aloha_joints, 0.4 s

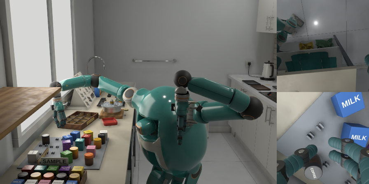R joints 61 102 -43 93 -73 89 92, 427 -496 114, -2 8 -100, -17 98 8, 17, tips 0 -17 145, 12 16 146, -12 17 146. L joints 126 117 -71 129 -53 110 88, 267 359 272, -1 0 -100, 76 65 0, 126, tips 0 75 145, 12 -74 147, -12 -74 147. Torso joints 441. Base. Camera 1132 1156 722, -61 -76 -23, -78 62 0
[2.205, 2.037, -1.233, 2.260, -0.920, 1.912, 1.530, 1.00, 0.000, 0.075, 0.145, 0.012, -0.074, 0.147, -0.012, -0.074, 0.147, 1.073, 1.783, -0.745, 1.624, -1.272, 1.548, 1.600, 0.13, 0.000, -0.017, 0.145, 0.012, 0.016, 0.146, -0.012, 0.017, 0.146, 0.441, 0.000, 0.000, 0.000]

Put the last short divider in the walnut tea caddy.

[2.219, 2.037, -1.250, 2.260, -0.923, 1.912, 1.529, 1.00, 0.000, 0.075, 0.145, 0.012, -0.074, 0.147, -0.012, -0.074, 0.147, 1.343, 1.397, -0.786, 1.445, -1.492, 1.756, 1.451, 0.13, 0.000, -0.017, 0.145, 0.012, 0.017, 0.146, -0.012, 0.017, 0.146, 0.442, 0.000, 0.000, 0.000]
